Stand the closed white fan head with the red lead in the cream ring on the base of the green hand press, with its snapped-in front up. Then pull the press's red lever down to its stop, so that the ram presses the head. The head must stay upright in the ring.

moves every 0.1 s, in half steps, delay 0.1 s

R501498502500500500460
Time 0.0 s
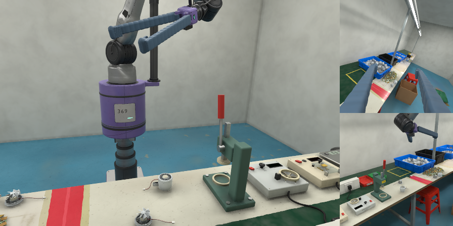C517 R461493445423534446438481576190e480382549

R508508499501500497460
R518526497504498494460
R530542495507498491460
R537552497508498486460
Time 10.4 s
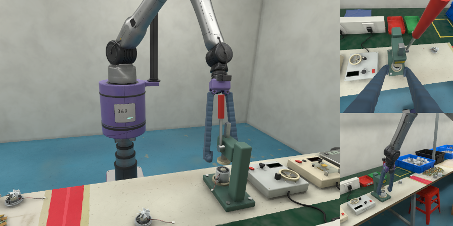C517 R554600439502591459400501496073e509414518

R478402532505490502500
R473398514505490502500
R471396498507490502500
R472396493507488502500
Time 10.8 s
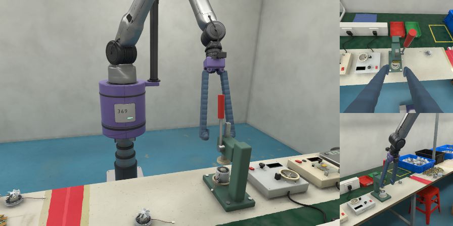C517 R549579444505592460401501488073e496398529

R473396491507486502500
R475398486505488502500
R483406472505490502500
R494418455503490503500
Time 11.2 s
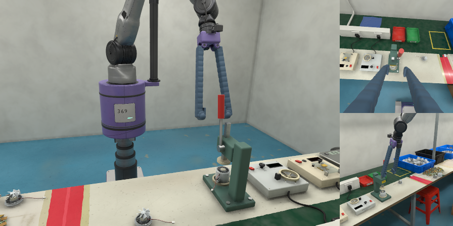C517 R544557441509593465402501479073e480387536

R503438439503492503500
R510454434503494501500
R513472444
R509484460498498501500
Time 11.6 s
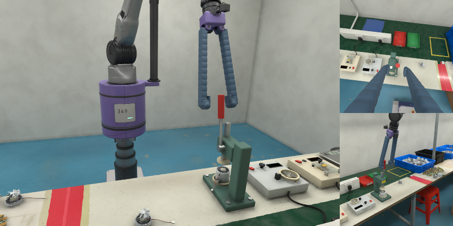C517 R545544427509594469404501473073e476387531

R506492481
hold
R498496501
hold
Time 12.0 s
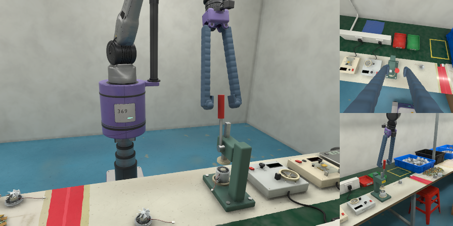C517 R546544425509594468404500473073e477388530

hold
hold
R498498501500500500460
R495498504500500500460
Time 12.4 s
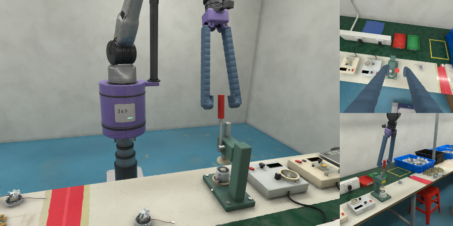C517 R546544424509594467404500473073e477388530

R491500516500500500460
R488504532500500500460
R485514552500500500467
R481526569
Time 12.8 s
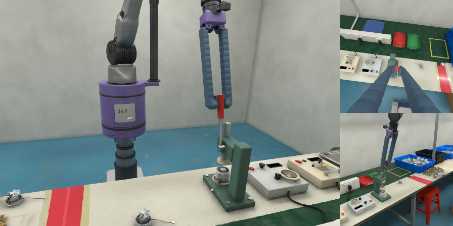C517 R544545429509594467404500473021e476387532

R478544579
R477560577
R478576568
R482586556
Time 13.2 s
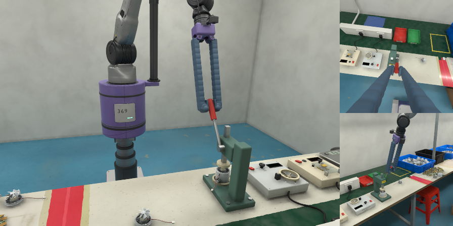C517 R540554445511593465404501473021e474383539

R487590539508500504500
R490588525
R495572510
R498554501
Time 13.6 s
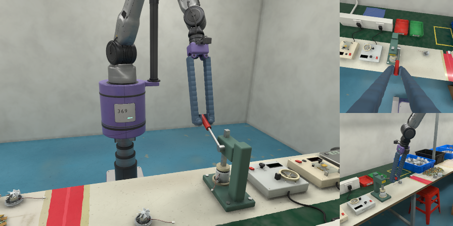C517 R537572455510594467404501472020e479386536

R498540494
R499534492
R500528489503502501500
R500522489
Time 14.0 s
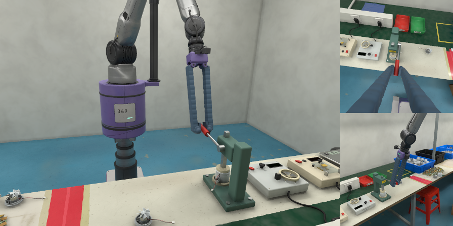C517 R537580456510594468404500472020e484390532

R500518489
R499510492
hold
hold
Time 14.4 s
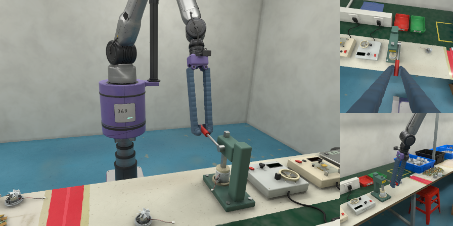C517 R537582455509594468404500473017e486392531

R500512494
R499518496
R499524498
R498526501
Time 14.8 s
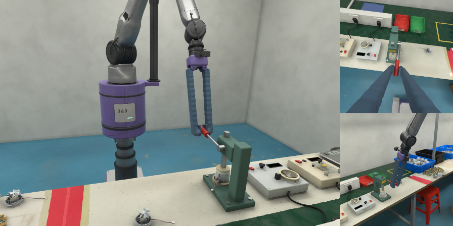C517 R537582455510594467404500473017e486392531

hold
hold
hold
R498494501
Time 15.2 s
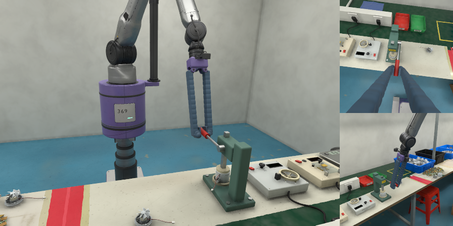C517 R537584455509594468404500473017e487393530

R498476501
R499450496
R501422491
R505404479
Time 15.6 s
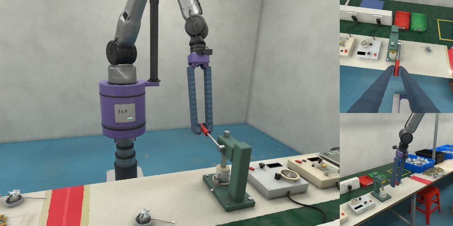C517 R537575455509595470404500473018e482389533

R506408470
R510412458496500500500
R514414446
R515424437
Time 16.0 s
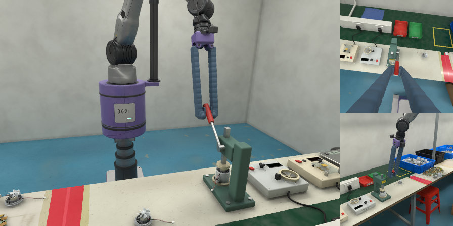C517 R540557445508595471404500473018e476385536

R518432429492500496500
R517446432
R517456436
R512466453
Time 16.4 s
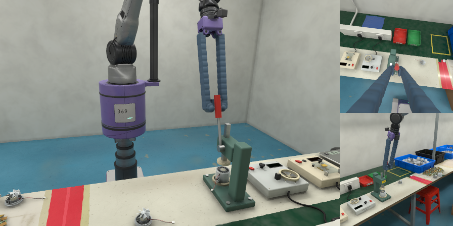C517 R544548430509595470404500473006e476387531

R507476467
R511478460
R511478460
hold
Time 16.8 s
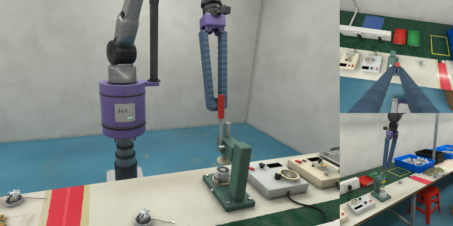C517 R543547431508595471404500473000e477388530

hold
R511478460492502496540
R511478460492502496540
R511478462492500496540
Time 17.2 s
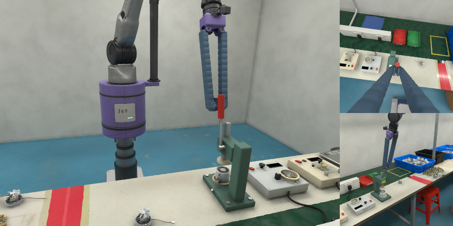C517 R544547430508595469404499473014e477388530

R501496487497502499540
R501496502497502499530
R499494503497500499500
R498498501
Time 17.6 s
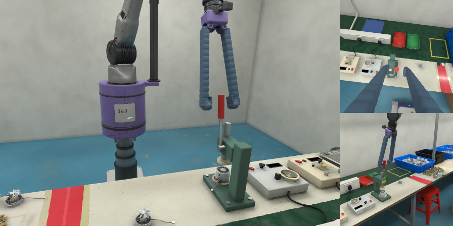C517 R545545426509594468404500473073e477388530

hold
R497492510
R495486521
R491476538
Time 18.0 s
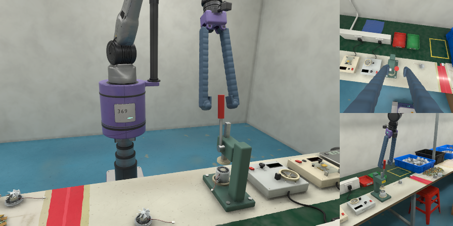C517 R544545427509594468404500473073e476388531

R483466558
R481462569500500500500
R480462572
R482468560
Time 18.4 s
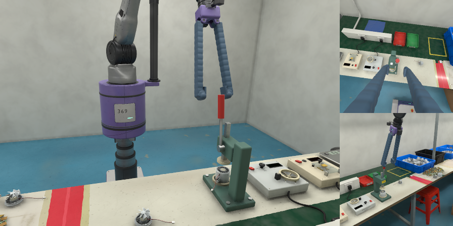C517 R541538439510594466404501473073e471381541

R487476545
R493484526
R497492510
hold
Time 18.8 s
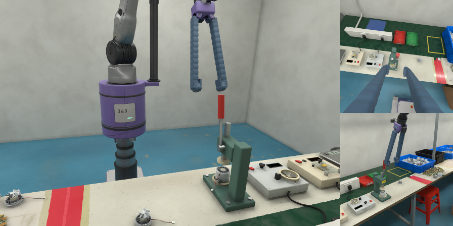C517 R539534447510594466404500473073e465377549

hold
hold
hold
hold
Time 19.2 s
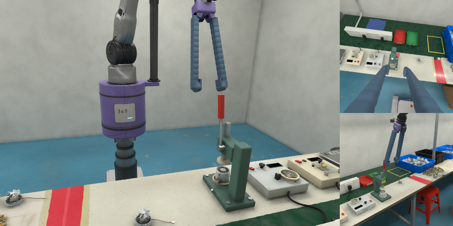C517 R539534447510594467404500473073e466377549

hold
hold
hold
hold
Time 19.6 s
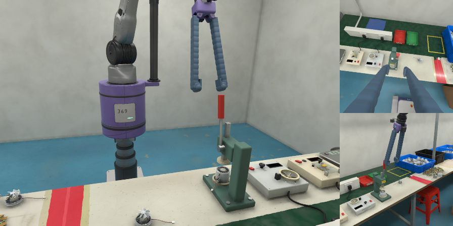C517 R539534447510594467404500473073e466377548

hold
hold
hold
hold
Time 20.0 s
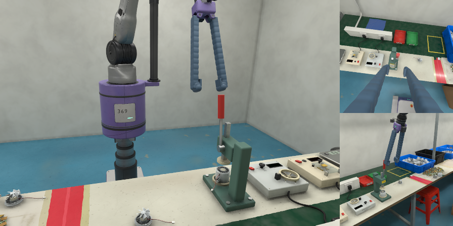C517 R539534447510594467404500473073e466377548

done
